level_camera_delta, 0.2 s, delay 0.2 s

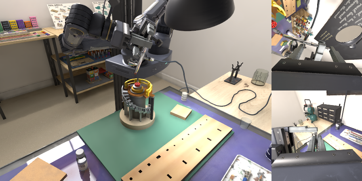R 41 163 587, 93 35 10, 6 10 -99, 9. L 25 169 595, -3 11 -99, 51 -86 -11, 84. Base. Camera 488, 0 51 86, 100 0 0

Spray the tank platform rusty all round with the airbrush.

R511499513500500500491 L510501513500500500496 B500500500
